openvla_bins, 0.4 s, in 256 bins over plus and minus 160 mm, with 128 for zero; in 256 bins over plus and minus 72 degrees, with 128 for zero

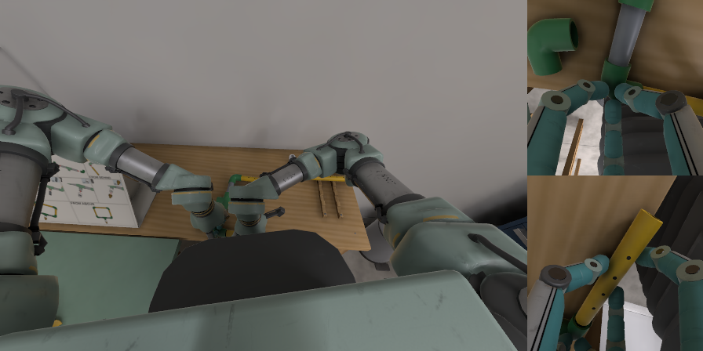R -34 199 577, 1 61 79, -17 78 -60, 35, tips 0 -15 148, 27 15 147, -26 16 147. L -154 172 576, 1 59 80, 81 -48 34, 10, tips 0 8 145, 12 -9 147, -12 -9 147. Base. Head -7 53. Camera 601, 0 -60 -80

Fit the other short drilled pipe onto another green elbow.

123 128 128 128 127 129 36 128 128 128 128 128 128 128 128 128 128 128 128 128 128 128 0 128 128 128 128 128 128 128 128 128 128 128 128 128 128
